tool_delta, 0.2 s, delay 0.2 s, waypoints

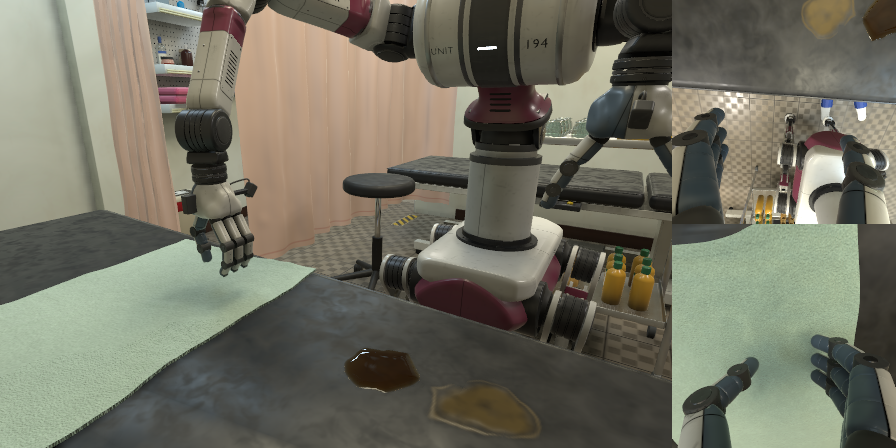R -220 283 689, 1 100 1, 81 0 -58, 59, tips 0 -38 145, 23 39 147, 0 39 147, -23 39 147. L 357 134 496, 0 100 0, -81 0 58, 126, tips 0 76 145, 23 -74 147, 0 -74 147, -23 -74 147. Camera 908, 0 30 95, 100 1 0

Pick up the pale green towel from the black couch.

R477497547500499500514t500492500i500506500m500506500r500506500 L501501500500500500500
